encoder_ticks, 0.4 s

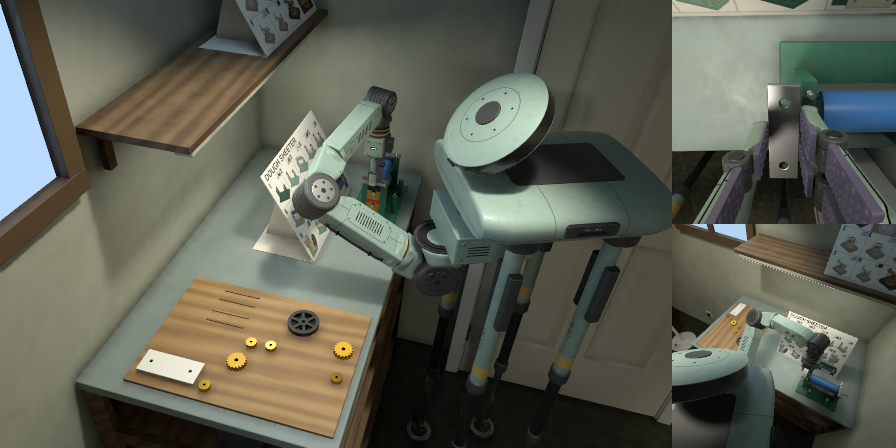R joints 9 119 60 110 52 105 -106, 320 -353 177, 0 0 -100, -43 -90 0, 24. Torso joints 585. Base. Camera 653 1026 1082, -13 -78 -61, -99 14 3
2150,3396,2731,3295,2638,3241,843,24,585,0,0,2048

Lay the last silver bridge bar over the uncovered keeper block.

2187,3406,2764,3270,2649,3227,843,20,585,0,0,2048
